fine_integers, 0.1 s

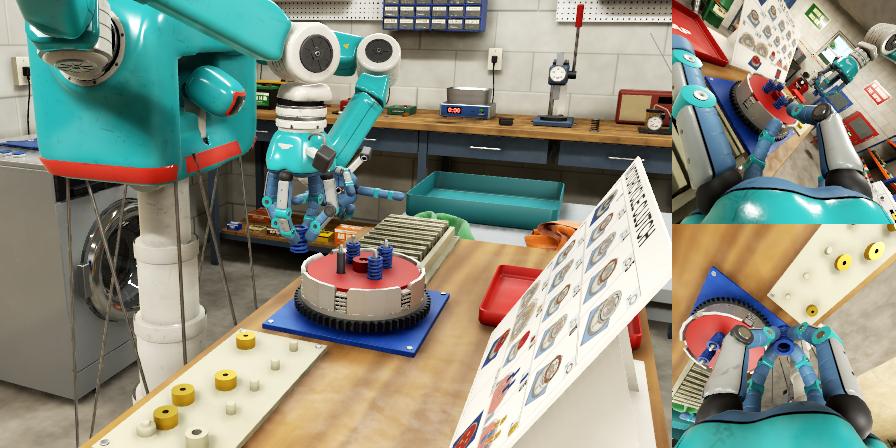R 407 -359 1014, -1 -1 -100, -99 15 1, 17, tips 0 -15 122, 14 0 122, 0 15 122, -15 0 123. L 388 -44 979, 52 -85 1, 0 2 100, 12, tips 0 13 123, 96 0 109, 0 -13 123, -93 0 111. Base. Camera 657 -1074 1242, -26 92 -28, 96 28 2
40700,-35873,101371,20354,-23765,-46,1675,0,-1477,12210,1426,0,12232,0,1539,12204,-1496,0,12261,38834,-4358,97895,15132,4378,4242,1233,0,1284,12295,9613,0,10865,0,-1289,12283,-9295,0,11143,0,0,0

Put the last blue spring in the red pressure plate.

41479,-30824,101634,20878,-23401,31,211,0,-508,11719,-26,0,11467,0,213,11518,-51,0,11503,38799,-4363,97872,15134,4375,4238,1226,0,1235,12317,9568,0,10885,0,-1277,12285,-9616,0,10830,0,1,-2
